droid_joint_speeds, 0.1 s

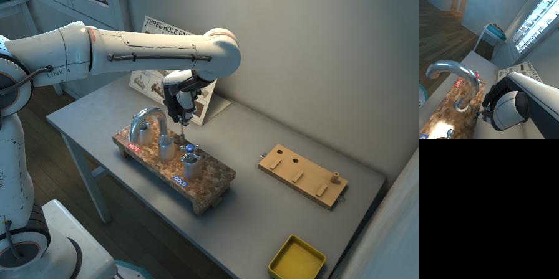R joints 16 11 97 9 95 -134, 551 -4 192, -1 0 -100, 18 98 0, 4, tips 21 54 176, 34 80 178, 9 77 178, -14 61 80, -32 59 72. Torso joints 392. Base. Camera 86 -519 777, 54 47 -70, 66 -76 -1

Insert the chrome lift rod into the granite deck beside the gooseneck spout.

[0.00, 0.02, 0.00, 0.02, -0.03, 0.00, 1.00, 0.000, 0.000, 0.000, 0.000, 0.000, 0.000, 0.000, 0.000, 0.000, 0.000, 0.000, 0.000, 0.000, 0.000, 0.000, 0.000, 0.000, 0.000, 0.00]
